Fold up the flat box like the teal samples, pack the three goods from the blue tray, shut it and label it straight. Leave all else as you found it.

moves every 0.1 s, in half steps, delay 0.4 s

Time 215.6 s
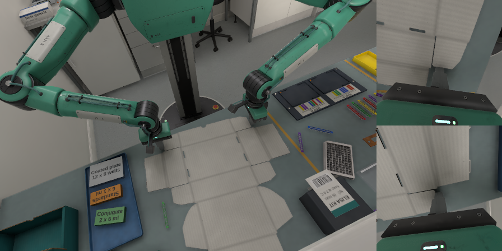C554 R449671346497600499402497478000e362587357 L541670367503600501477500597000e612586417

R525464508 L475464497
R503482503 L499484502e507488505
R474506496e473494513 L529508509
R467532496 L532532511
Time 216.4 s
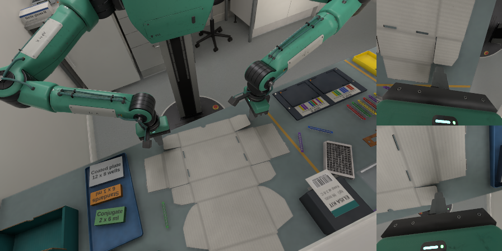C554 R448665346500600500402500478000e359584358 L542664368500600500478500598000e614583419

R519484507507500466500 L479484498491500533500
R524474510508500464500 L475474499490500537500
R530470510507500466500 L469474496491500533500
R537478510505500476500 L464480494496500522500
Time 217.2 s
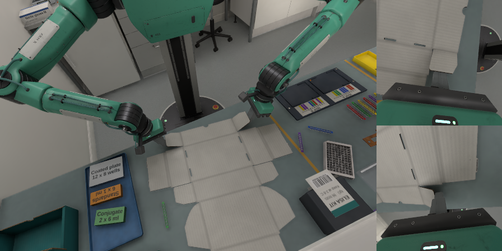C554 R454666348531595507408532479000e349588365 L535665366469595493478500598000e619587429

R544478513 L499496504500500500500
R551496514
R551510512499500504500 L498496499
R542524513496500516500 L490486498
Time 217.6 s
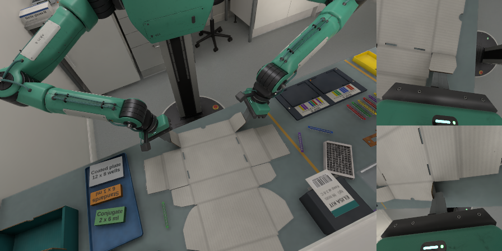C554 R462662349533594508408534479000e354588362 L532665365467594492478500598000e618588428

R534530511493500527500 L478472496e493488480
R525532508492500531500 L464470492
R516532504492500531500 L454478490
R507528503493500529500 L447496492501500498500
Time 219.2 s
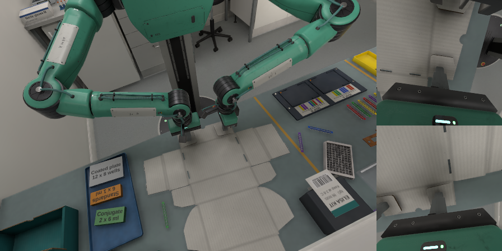C554 R476670353500600500402500478000e386590348 L513669361499600500478500598000e596589399

R486466499 L516464504
R468450494 L531448508500500500500
R453450494 L544448513
R441464492 L556462516
R441480487 L559480513
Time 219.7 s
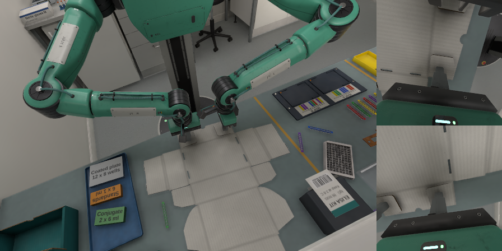C554 R476668352500600500402500478000e385589348 L514668361500600500478500598000e596588399

R443490475 L563492504
R450494459e458482513 L563496486e529482531
R468500429e483484504 L560500451
R487504402 L554502418
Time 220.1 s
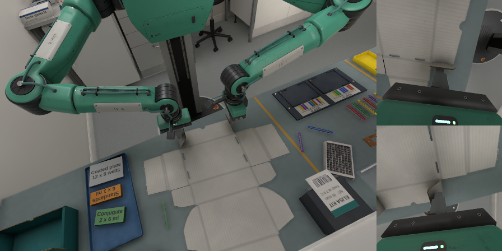C554 R466660351500600500402500478000e373584351 L524659364500600500478500598000e605582406

R499506390 L548504401
R499504388 L548506401
R499504388e538502485 L547506403
R501504390e545502484 L548504401
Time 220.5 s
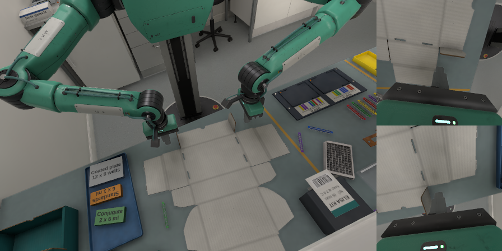C554 R457659339500600500402500478000e368581352 L537658357500600500478500598000e608579410

R501502389e552502482 L548504401
R500502397e554504483 L545504408
R500502435e536506491 L527502442
R498500478 L510498480
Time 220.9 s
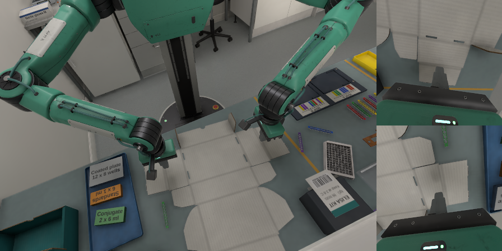C554 R457661315500600501402500478000e375581350 L547660336500600500478500598000e603580404

hold
R499496504
R500502500 L499502502
R501522492 L499524497
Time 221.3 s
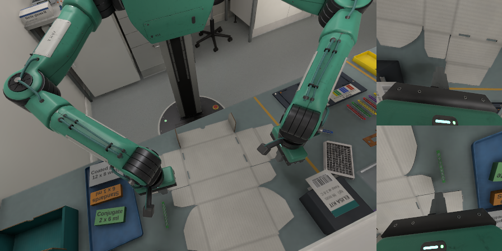C554 R458662298500600501402501478000e381581348 L554661320499600500478500598000e598581399

R501540487 L496544499
R502544490 L496546500
R501536498 L497536501
R501526503 L499526502
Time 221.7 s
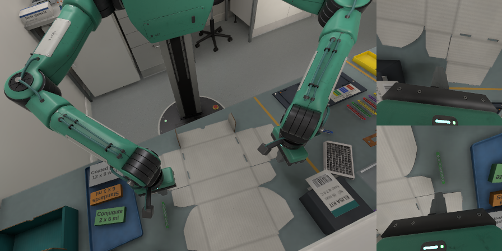C554 R457662298500600500402500478000e381582348 L554661320500600499478500598000e598581399

R500518504 L497520503
R501510503 L497510503
R499506502
L497508501503500499500
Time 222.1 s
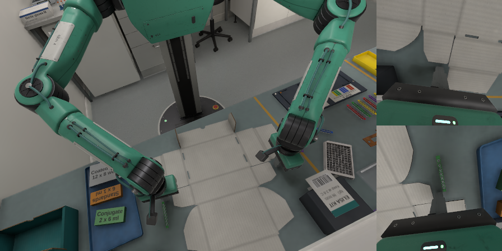C554 R458671296500600501402500478000e385587348 L554670320500600500478500598000e596587398

hold
hold
R513504505499496502500 L486504499500496500500e489498489
R525502508497494501500 L474502496500494500500
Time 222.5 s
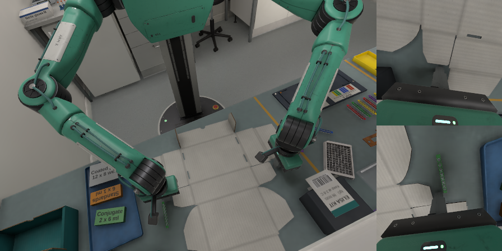C554 R458672296500600500402500478000e385588348 L554671320500600499478501598000e595587398

R529502509 L470502494
R517500507 L477500497
R517500507
R517498507 L479498498
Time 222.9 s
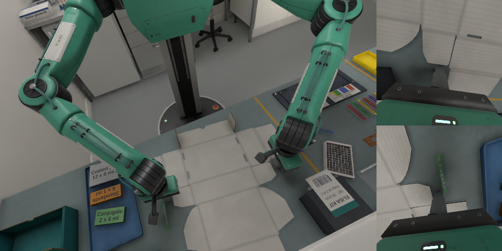C554 R459672296499600500403499476000e387588348 L553671319501600500476500597000e594586396

R517496507 L479496498
R517492507e510494497 L479492498
R517484507 L479484498
R518476509 L481476499
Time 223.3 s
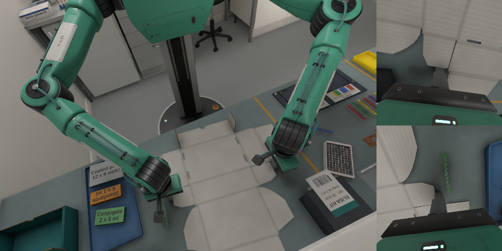C554 R460672296498600499403498476000e387588347 L552671319502600501475500597000e593586396

R520470510 L479468498
R520464508 L477464497
R524460510 L474460496
R522462509 L475464497
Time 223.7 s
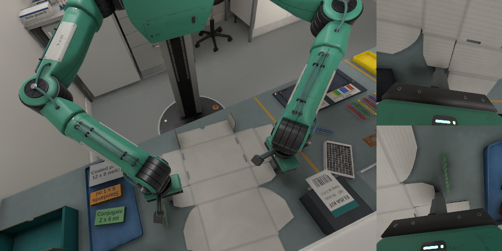C554 R460671296497600499403497476000e387585347 L552670319503600501475500597000e594585396

R499482502 L497482501
R474508496 L527506508
R465534495 L532532511
R481546499 L516548509499500502500
